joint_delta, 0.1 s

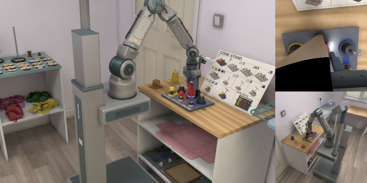R joints -8 28 -26 121 27 31 -38, 493 -103 847, 9 0 -100, 0 -100 0, 47. Torso joints 466. Base. Camera -705 -1329 1524, 50 77 -39, 84 -54 1

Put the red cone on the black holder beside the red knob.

R499501499500501500504517 B500500500
